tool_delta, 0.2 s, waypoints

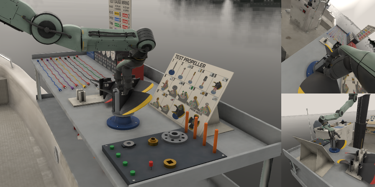R -60 414 1222, -1 100 1, -48 -1 88, 60, tips 22 48 147, 29 71 148, 5 184 122, -16 73 146. Base. Camera 1466, 0 33 94, 100 -1 0

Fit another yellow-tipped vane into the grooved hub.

R500500499500500500508t498488498i500508500m500500501r500504500 B500500500
